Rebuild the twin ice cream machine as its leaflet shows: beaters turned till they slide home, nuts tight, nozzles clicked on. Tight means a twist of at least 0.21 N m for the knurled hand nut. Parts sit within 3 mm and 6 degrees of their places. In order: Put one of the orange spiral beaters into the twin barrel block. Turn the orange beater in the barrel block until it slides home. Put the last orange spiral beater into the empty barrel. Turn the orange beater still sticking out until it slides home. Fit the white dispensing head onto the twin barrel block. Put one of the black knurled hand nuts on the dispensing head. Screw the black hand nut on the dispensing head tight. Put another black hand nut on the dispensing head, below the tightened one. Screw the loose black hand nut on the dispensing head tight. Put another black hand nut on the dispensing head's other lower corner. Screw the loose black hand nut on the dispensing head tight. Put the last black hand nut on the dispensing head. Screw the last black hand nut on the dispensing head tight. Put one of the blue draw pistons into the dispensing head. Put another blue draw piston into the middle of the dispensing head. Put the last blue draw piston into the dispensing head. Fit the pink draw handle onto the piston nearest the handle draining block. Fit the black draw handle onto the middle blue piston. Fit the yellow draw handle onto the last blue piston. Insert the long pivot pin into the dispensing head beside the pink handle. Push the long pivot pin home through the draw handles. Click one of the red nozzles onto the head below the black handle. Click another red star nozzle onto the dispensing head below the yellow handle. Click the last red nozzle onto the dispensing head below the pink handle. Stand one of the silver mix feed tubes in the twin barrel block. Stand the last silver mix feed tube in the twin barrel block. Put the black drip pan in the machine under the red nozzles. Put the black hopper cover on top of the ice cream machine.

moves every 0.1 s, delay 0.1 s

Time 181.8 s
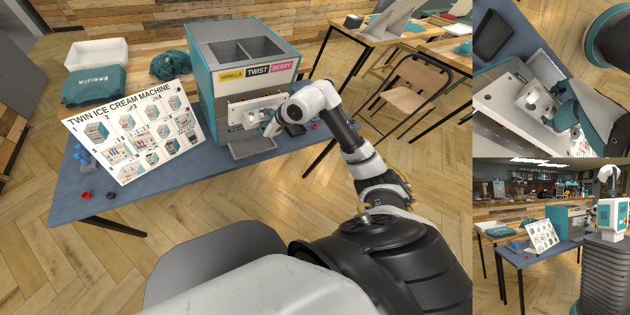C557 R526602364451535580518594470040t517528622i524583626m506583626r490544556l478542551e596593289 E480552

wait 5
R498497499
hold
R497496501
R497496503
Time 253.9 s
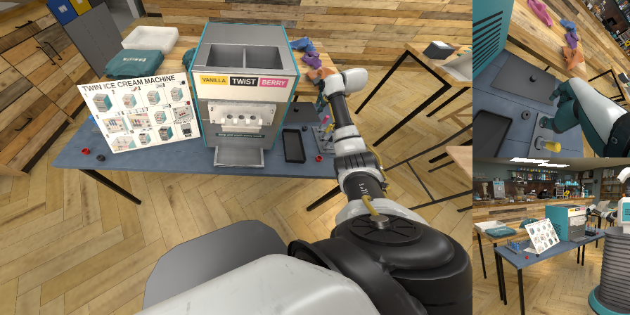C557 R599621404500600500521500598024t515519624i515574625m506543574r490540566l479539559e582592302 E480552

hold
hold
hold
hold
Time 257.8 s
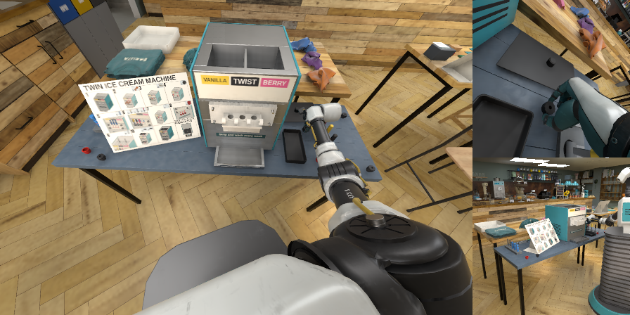C557 R598653403500600500521500598015t515526625i515568626m506543574r490540566l479539559e575601301 E480552

Rt501506499i501493498m500501499r500500499l500501499
Rt501511497i501489496m500500497r500500497l501500497
Ri501489497l501500497
Rt501512497i501489497m500500497r500500497l501501497
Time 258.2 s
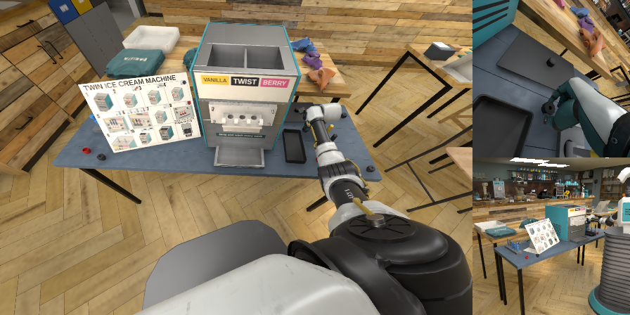C557 R598653403500600500521500598013t515526624i515566625m506543572r490540563l479539557e575601301 E480552

Rt500510498i501491498m500500497r500500497l501500497
Rt500506499i501494499m500500497l500500498
Rt500505499i501495499m500500497r500500497l500500498
Rm500500497r500501498l500501499
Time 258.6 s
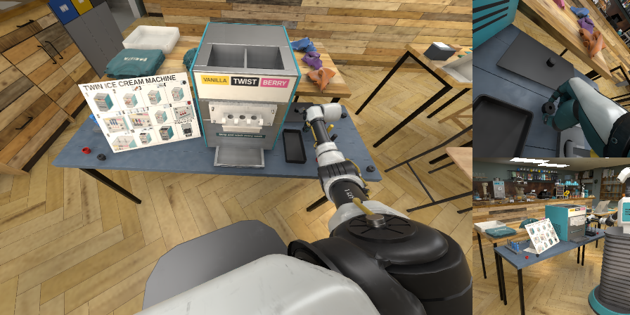C557 R598653403500600500521500598014t515526624i515567625m506543568r490540560l479539554e575601301 E480552

R500497499m500501498
R500492499r499501500l500501500
R499486499
R499479498
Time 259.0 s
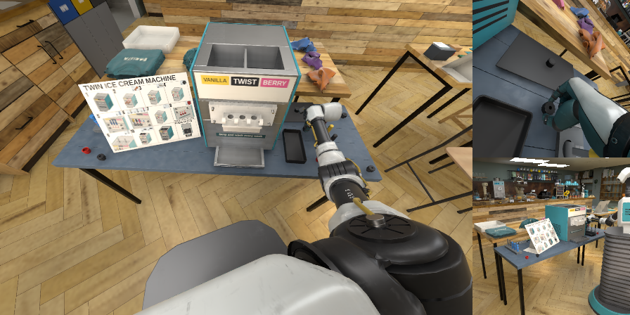C557 R598651404500600501521499598015t515526624i515567625m506544566r490541559l479541553e576601300 E480552

R499475497501500499500
R499475494505499497500
R497478489509499494500
R495481483513498491500m500500501
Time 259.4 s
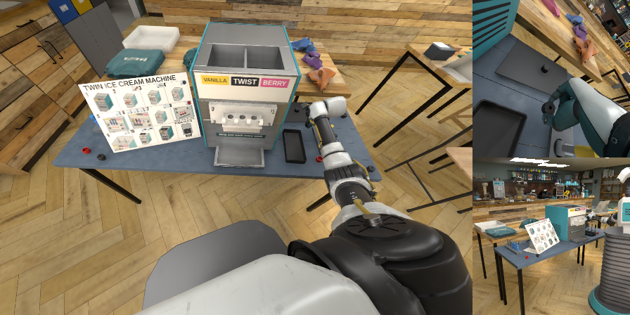C557 R598642402504600507520493598015t515526624i515567625m506544566r490541559l478541554e582602294 E480552

R491482479516497490500t501507499i501493499
R487481474518495489500t501508498i501492498m500500499r500501499l500500499
R482479471518495488500t501509498i501491498m500500498r500501498l500501498
R475476467518494488500t501510497i501489497m500500497
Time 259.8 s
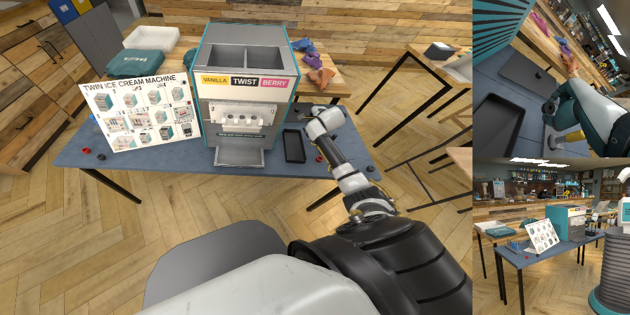C557 R594635394519594530512468594014t515526624i516566625m506544565r490542558l478541553e594604277 E480552

R469474464519494487500t501512497i501489497m500501498r500501498
R465473462520495487500
R463472461521495488500t501511498m500501499l500500499
R461471459521494489500r500501499
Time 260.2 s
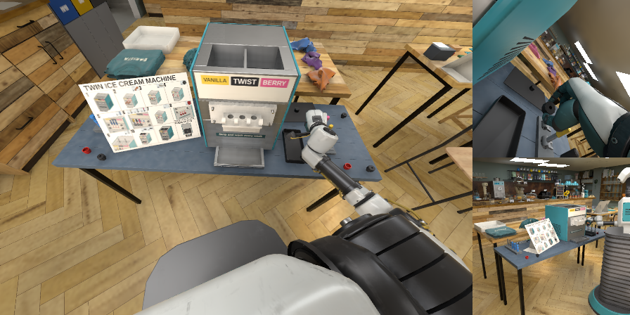C557 R581624380531578555498443582014t515527624i515566625m506545563r490543557l478542551e602601261 E480552

R460471458522493489500
R459471458523491489500
R457470457523489489500
R455470458523487488500
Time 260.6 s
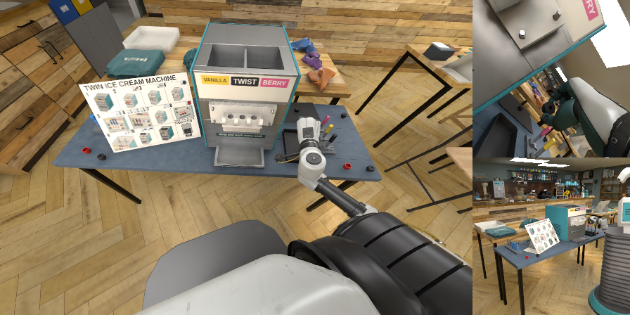C557 R565611364533552579479422559014t515526624i515566625m506545563r490543556l478542551e605600250 E480552

R453470461522485488500
R451471464522483487500
R450472466522482487500
R455476471519483488500
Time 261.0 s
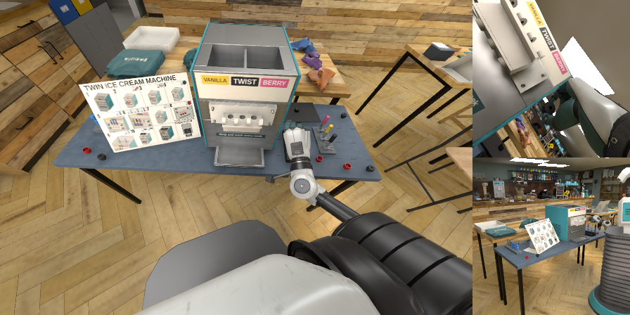C557 R546599350520520596456414527014t515526624i515566625m506545563r490543556l478542551e606599244 E480552

R461480477516486489500
R471485484512489492500
R480490489509492494500
R489494495
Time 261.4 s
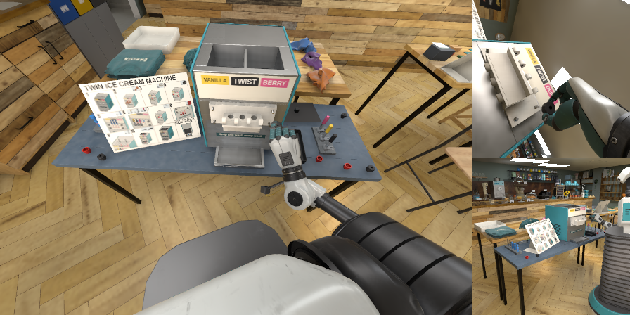C557 R533592342505501600444417504014t515526624i515566625m506545563r490543556l478542551e606598244 E480552

Rt500509498i502490498
Rt500506499i501494499
Rt499505499i500495499m500499502r500499501l501500501
Rm500499503r500499502l501499502
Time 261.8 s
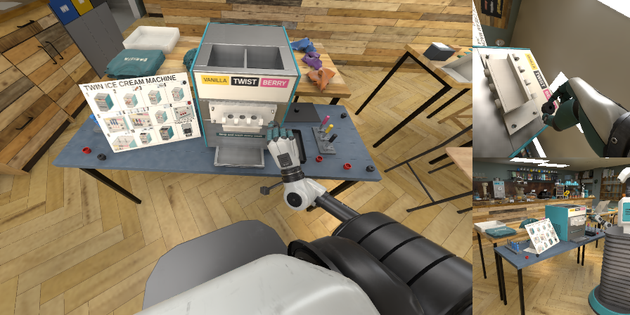C557 R532591342504500600443418502015t515526624i515567626m506545563r490543556l478542551e606598245 E480552

Rt500505499r500499502
Rm500500502r500499502l501499502
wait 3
R498499500
R498499501
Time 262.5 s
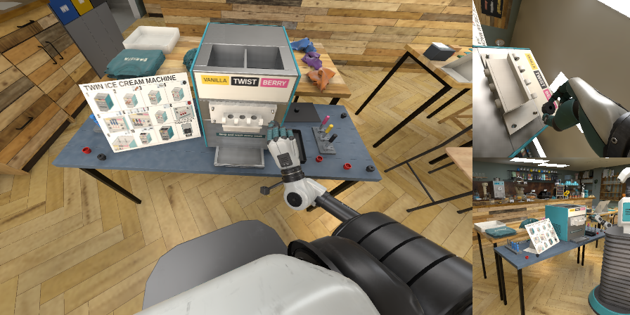C557 R532591342504500600443418502014t515526624i515567626m506544566r490542559l479540554e606598245 E480552

R498500501
hold
hold
hold
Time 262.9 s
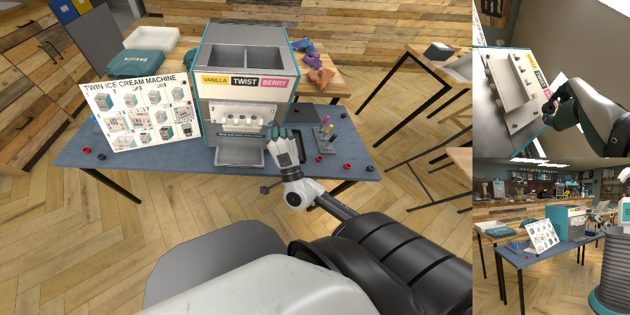C557 R532592342504500600443418502014t515526624i515567626m506544566r490542559l479540554e606599244 E480552

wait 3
R499498505
R499498510
R499498518
R499498522500501500500
R499498520
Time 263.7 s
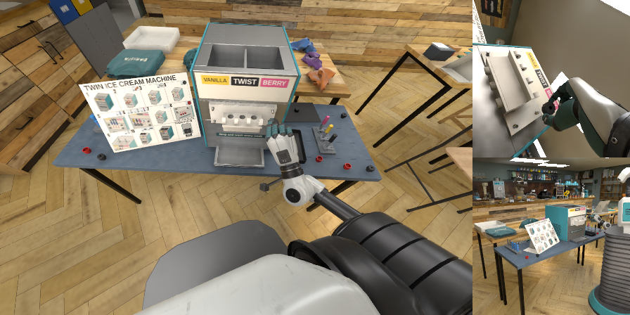C557 R532592347504500600443418502014t515526624i515567626m506544566r490542559l479540554e604601248 E480552

R500498514499501500500
R499498507
R499498503
R499499500
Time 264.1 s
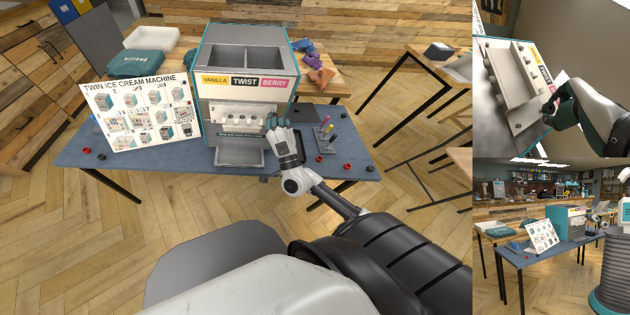C557 R532591352505501600443418504014t515526624i515567626m506544566r490542559l479540554e602603250 E480552

hold
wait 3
R499499501
R499499502
R499499503
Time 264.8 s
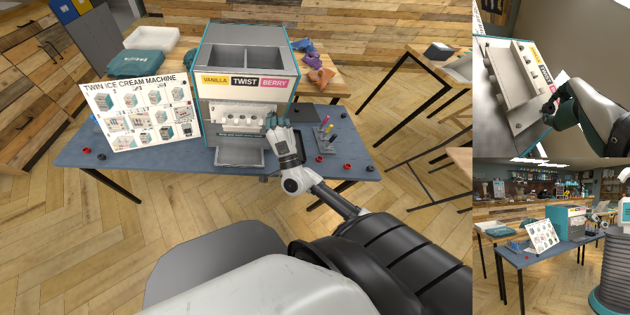C557 R533591353505501600443418504014t515526624i515567626m506544566r490542559l479540554e602603250 E480552

R499498504
R499498505
R499498505
R499498505
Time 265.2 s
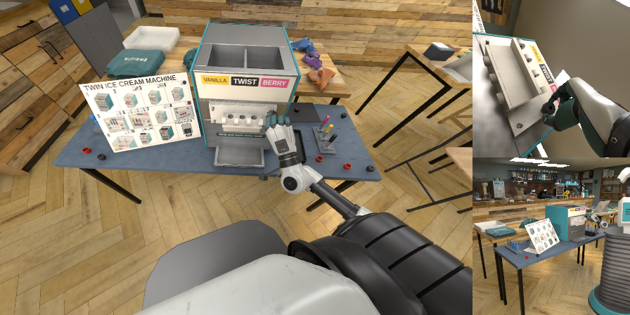C557 R533591354505501600443418504015t515526624i515567626m506544566r490542559l479540554e602604251 E480552

R499498505
R499499505
R499499504
R499498503
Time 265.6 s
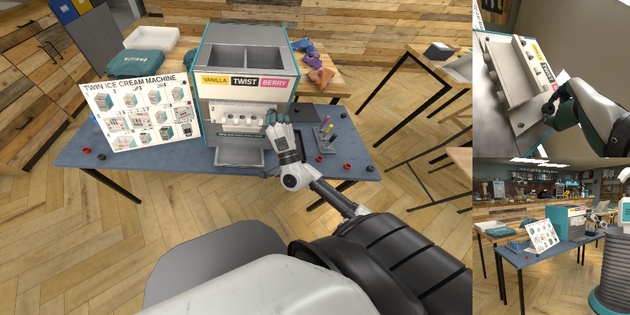C557 R533591356505501600443418504015t515525624i515566625m506544566r490542559l479540554e601604252 E480552

R499499499t500509498i501494499
Rr500501499l500501499
R499499500m500500499
Ri501493498r500501498
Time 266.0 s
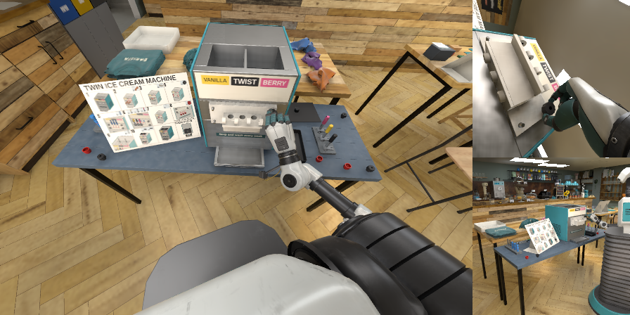C557 R533592356505501600443418504014t514526624i515566626m506544566r490542558l478541553e601604252 E480552

Rm500500498l500500499
hold
Rt500506499i500496499
R499499500500500506500m500500501r500499501l501500501
R499499500501500514500m500500502
R499499501501500520500
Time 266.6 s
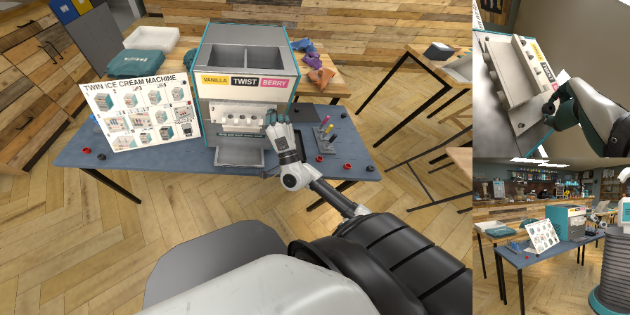C557 R533592356505501600447415503015t514525624i515566625m506544565r490542558l479541552e598607251 E480552

R499498501501500521500
R499498501500500514500
R499499500500500506500t502507498i501494499m500500501r500500501l500500501
Rt503509498i501493499
